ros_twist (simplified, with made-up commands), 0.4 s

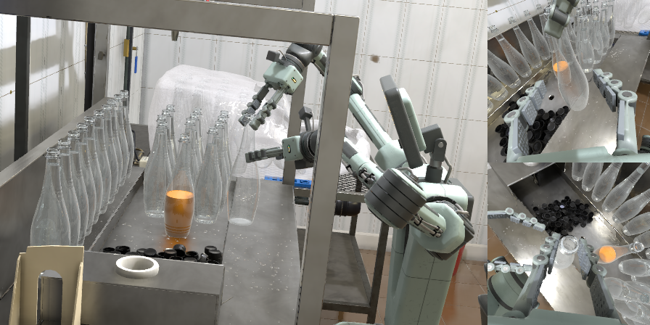R 514 -73 1146, 49 41 -77, 64 -77 0, 32. L 470 -16 1071, 60 -71 -38, -76 -65 0, 82. Camera 492 1729 1494, 2 -97 -25, -99 -4 9

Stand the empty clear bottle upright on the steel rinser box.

right_twist: {linear: {x: 0.000, y: 0.000, z: 0.000}, angular: {x: 0.00, y: 0.00, z: 0.00}}
right_gripper: {position: 0.031}
left_twist: {linear: {x: 0.035, y: -0.040, z: -0.002}, angular: {x: 0.00, y: 0.00, z: 0.00}}
left_gripper: {position: 0.082}
